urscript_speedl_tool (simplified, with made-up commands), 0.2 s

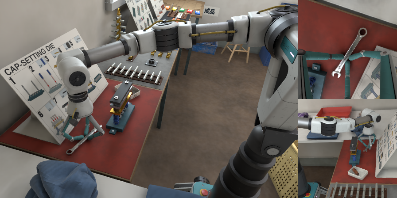R -179 618 529, 4 100 -2, -88 5 47, 13, tips 0 -18 167, 9 6 167, -9 6 167. Base. Camera 597, 6 60 80, 100 -9 0

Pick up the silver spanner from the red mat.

speedl(in_tool([0.000, 0.000, 0.000, 0.00, 0.00, 0.00]), a=5)
rq_move(244)
set_thumb([0.000, 0.000, 0.000])
set_index([-0.010, -0.006, 0.001])
set_middle([0.010, -0.006, 0.001])
set_base([0.000, 0.000, 0.00])
